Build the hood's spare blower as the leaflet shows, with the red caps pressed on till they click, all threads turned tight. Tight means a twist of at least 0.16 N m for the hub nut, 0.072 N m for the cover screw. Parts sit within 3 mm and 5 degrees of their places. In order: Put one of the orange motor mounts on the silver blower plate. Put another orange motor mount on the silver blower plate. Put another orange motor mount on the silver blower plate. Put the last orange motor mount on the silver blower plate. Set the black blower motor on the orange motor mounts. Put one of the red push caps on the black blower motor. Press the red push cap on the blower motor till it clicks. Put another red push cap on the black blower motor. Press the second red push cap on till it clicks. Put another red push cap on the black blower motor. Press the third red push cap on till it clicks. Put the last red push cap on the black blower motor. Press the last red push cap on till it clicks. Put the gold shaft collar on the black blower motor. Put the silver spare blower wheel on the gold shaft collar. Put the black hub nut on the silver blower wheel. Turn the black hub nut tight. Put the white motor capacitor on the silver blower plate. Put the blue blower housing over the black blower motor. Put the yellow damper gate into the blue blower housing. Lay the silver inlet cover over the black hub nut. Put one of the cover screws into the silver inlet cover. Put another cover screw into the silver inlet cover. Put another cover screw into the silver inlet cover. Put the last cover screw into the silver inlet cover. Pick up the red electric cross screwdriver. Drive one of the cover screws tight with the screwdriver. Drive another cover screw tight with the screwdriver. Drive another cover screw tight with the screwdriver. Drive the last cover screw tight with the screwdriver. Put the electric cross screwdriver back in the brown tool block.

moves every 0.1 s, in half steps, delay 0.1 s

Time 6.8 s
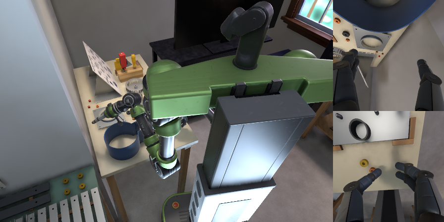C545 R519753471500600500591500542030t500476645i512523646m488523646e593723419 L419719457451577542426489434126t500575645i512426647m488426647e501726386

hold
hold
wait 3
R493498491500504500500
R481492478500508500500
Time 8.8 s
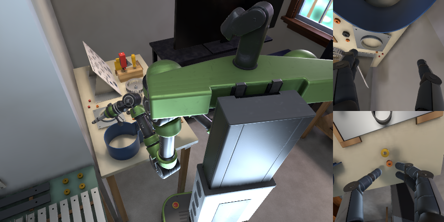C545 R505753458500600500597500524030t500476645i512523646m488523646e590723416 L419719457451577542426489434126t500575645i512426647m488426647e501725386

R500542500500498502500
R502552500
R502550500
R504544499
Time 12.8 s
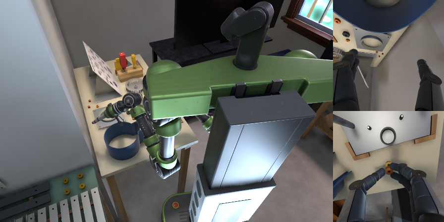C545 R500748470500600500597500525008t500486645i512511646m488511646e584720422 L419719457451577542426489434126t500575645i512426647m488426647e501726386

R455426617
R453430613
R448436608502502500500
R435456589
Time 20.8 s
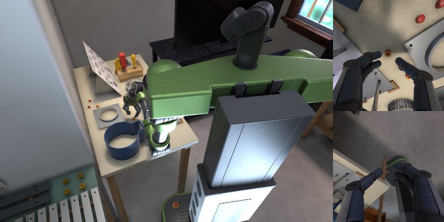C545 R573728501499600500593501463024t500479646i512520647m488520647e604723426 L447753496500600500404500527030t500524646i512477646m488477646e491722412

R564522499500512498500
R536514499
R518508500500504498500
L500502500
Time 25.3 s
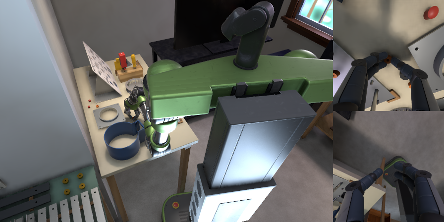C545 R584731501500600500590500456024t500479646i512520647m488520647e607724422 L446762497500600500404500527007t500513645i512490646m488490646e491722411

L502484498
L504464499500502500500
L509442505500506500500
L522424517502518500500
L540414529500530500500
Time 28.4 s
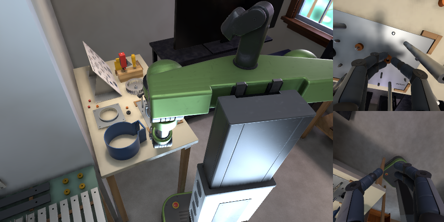C545 R584731501500600500590500456024t500479646i512520647m488520647e607724421 L473754518500600499444501583007t500513645i512490646m488490646e495720421

L499506496
hold
L500506498
L500508498
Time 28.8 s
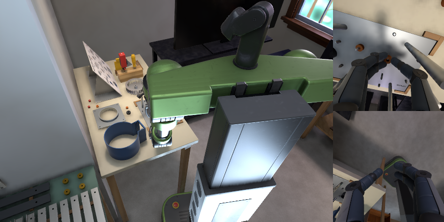C545 R584731501500600500590500456024t500479646i512520647m488520647e607724421 L473755518502600498444503583007t500513645i512490646m488490646e494719421

L500512498
L502514498
L502520498
L502526500
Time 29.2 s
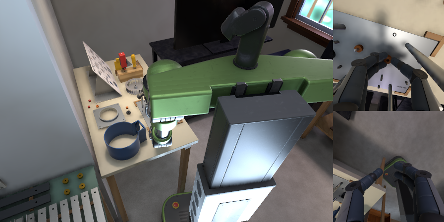C545 R584731501500600500590500456024t500479646i512520647m488520647e607724421 L473756518502600497444503583007t500513645i512490646m488490646e494719421

L500530500
L500528498
L500520498
L500512498
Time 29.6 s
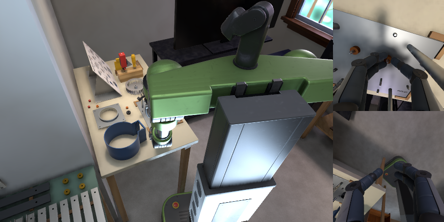C545 R584731501500600500590500456024t500479646i512520647m488520647e607724421 L473760518502600497444503583007t500513645i512490646m488490646e494720420

hold
Lt500493497i500507497m500507497
hold
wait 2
Lt500496499i500504499m500504499
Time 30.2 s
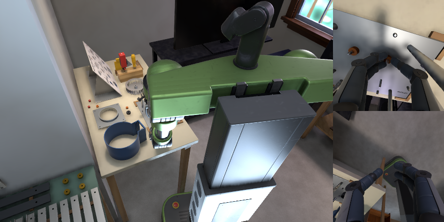C545 R584731501500600500590500456024t500479646i512520647m488520647e607724421 L473761518502600498444503583006t500513645i512490646m488490646e494720420

Lt500499500i500501500m500501500
Lt500501500i500499500m500499500
Lt500503500i500498500m500497500
Lt500504500i500496500m500496500
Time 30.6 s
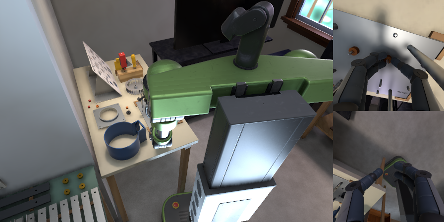C545 R584731501500600500590500456024t500479646i512520647m488520647e607724422 L473761518502600498444503583009t500514645i512488647m488488647e495720420

Lt500507501i500492500m500492500
Lt500508501i500491500m500492500
Lt500509501m500493500
Lt500508501i500498500m500498500
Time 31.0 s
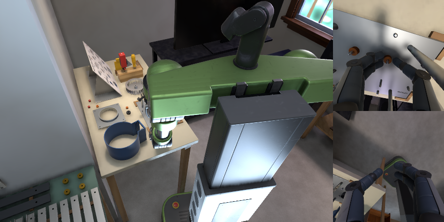C545 R584731501500600500590500456024t500479646i512520647m488520647e607724422 L473761518502600498444503583021t500519644i512481646m488481647e494720420

Lt500507501
Lt500506501
hold
Lt500504502
hold
Lt500503502
hold
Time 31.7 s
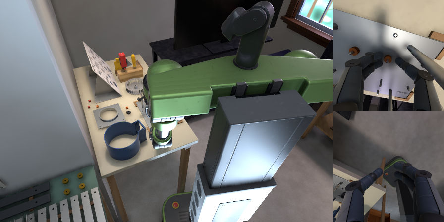C545 R584731501500600500590500456024t500479646i512520647m488520647e607724422 L473761518502600498444502583027t500524646i512480646m488480646e495720420

Lt500502501
L500502498t500506501i500497500m500497500
L500490498
L500474498i500498500m500498500
L500456498t500503500
L500440498t500496499
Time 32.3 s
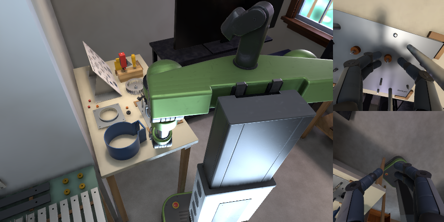C545 R584731501500600500590500456024t500479646i512520647m488520647e607724422 L473759518502600498444503583035t500529647i512477646m488477647e494720420

L502424498t500495499
L502406498
L502384498
L500368498t500499500
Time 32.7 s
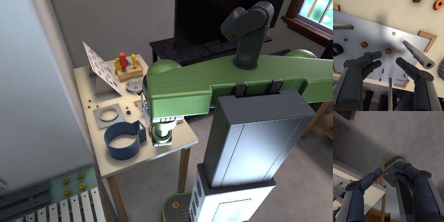C545 R584731501500600500590500456024t500479646i512520647m488520647e607724421 L473746518502600498444503583031t500525646i512477646m488477647e494719423

L500356498
L500352498
L500350500
L500350502502500502500
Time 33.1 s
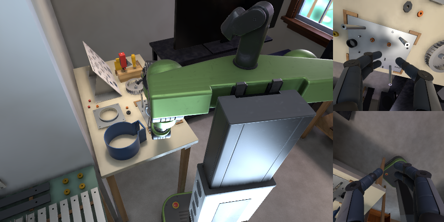C545 R584731501500600500590500456024t500479646i512520647m488520647e607724421 L473724518502600498444503583030t500524646i512477646m488477647e493715430

L499350506
L497352510506502503500
L494352515508502503500
L491354521513502504500
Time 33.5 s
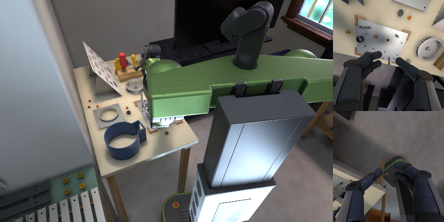C545 R584731501500600500590500456024t500479646i512520647m488520647e607724421 L472701519501600500444500583030t500524646i512477646m488477647e491708442

L487354526515502506500
L488360528515502508500
L487370524515502508500
L484396518511498507500
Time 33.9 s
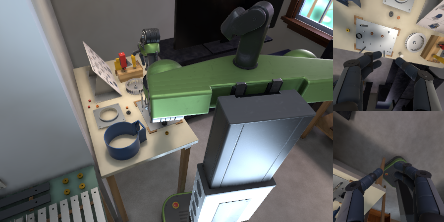C545 R584731501500600500590500456024t500479646i512520647m488520647e607724421 L470678524497600508445492583030t500524646i512477646m488477647e489697455

L477434509507492505500
L470484500502484502500
L464540491496476497500
L461584481491470493500
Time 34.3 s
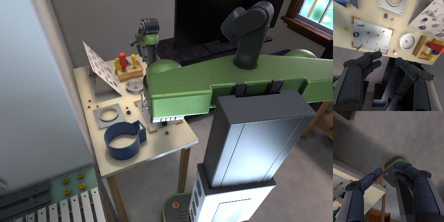C545 R584731501500600500590500456024t500479646i512520647m488520647e607724421 L467668526495599511442488580030t500524646i512477646m488477647e488689461

L458616473487464492500
L456632472487462492500
L452640474487460492500
L449642479489458493500
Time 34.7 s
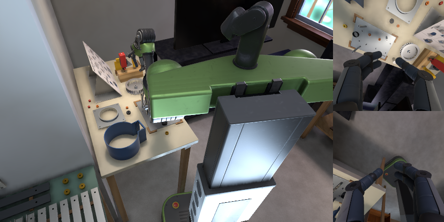C545 R584731501500600500590500456024t500479646i512520647m488520647e607724421 L460685522498600504427496569030t500524646i512477646m488477647e486696455

L446640485493458495500
L442640492496456497500
L439638496498458498500
L437638500500458500500
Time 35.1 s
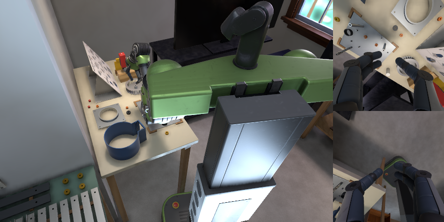C545 R584731501500600500590500456024t500479646i512520647m488520647e607724421 L452707520501600499413501550030t500524646i512477646m488477647e484704446

L436636503500458502500
L436636503502458502500
L434636503502458502500
L440634502502462502500
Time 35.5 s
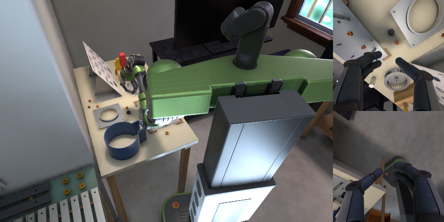C545 R584731501500600500590500456024t500479646i512520647m488520647e607724421 L441728521501600499404501529030t500524646i512477646m488477647e483707441

L448626503502468502500
L462610501502476502500
L476584501
L488558500500492502500
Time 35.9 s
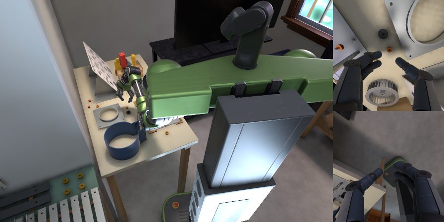C545 R584731501500600500590500456024t500479646i512520647m488520647e607724421 L433748521501600500401501512030t500524646i512477646m488477647e480708439

hold
L500514498
hold
hold
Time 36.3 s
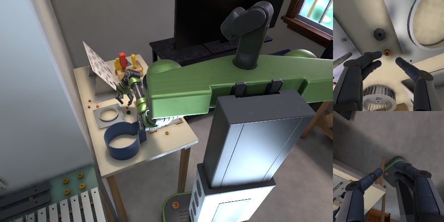C545 R584731501500600500590500456024t500479646i512520647m488520647e607724421 L432753522500600500400500510030t500524646i512477646m488477647e480708439

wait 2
L502512498
L502524498
L502540498
L502548500
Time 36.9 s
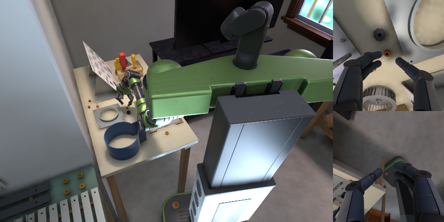C545 R584731501500600500590500456024t500479646i512520647m488520647e607724421 L432754521500600500400500510030t500524646i512477646m488477647e480708439

L502550500502500500500
L502542500
L502528498
hold
